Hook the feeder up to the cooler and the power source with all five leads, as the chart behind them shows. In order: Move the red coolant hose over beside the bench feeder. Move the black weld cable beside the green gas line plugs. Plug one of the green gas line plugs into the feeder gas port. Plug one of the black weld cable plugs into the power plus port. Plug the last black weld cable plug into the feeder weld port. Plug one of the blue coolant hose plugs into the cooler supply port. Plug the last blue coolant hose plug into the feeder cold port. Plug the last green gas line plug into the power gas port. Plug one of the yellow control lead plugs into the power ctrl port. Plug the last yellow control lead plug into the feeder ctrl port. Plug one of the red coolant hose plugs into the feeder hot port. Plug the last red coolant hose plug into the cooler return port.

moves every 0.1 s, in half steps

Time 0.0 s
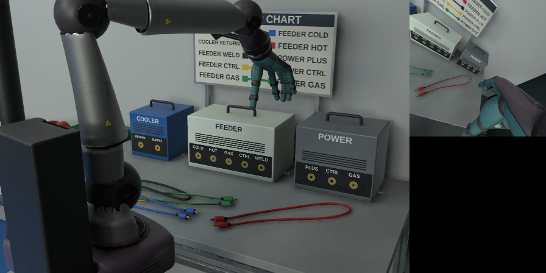C518 R536571534500600500566500575096t515488623i521606624m504606625r487607622l472604602e443514468

R500500498
hold
Ri501500500r500489501l500498501
Ri502500500m501500500r500458494l502476507
Rm502500500r502437467l506446496
Rm502500500r503452448l507440467
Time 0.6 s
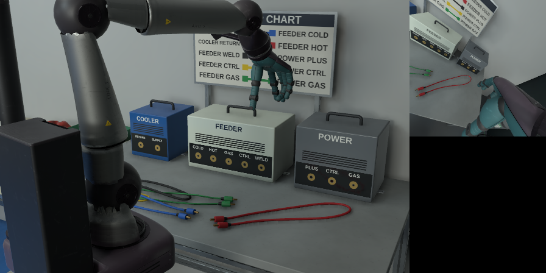C518 R536571534500600500566500575096t515488623i523605624m505606625r489548600l476560604e444514468

Ri501500500l505464455
Rl501491467
Rl500501486
Rr500500498l500501496
Rr500501496l500501497 B505501505
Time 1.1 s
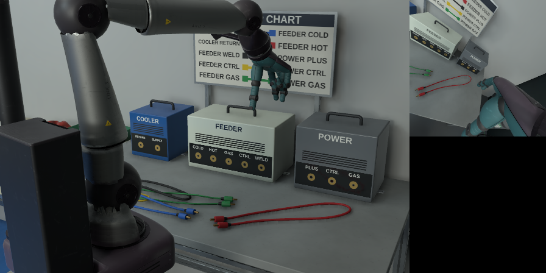C518 R536571534500600500566500575096t515488623i524605624m506606625r490540569l479539561e444514468

B518503518
Rr500500498 B534507535
B546510548
B550511552
B545510547
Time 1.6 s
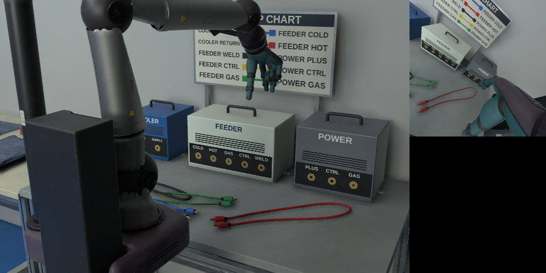C518 R534572565500600500554500584096t515488623i524605624m506606625r490540567l478539560e451514484

B533507535
B516503518
hold
hold
hold
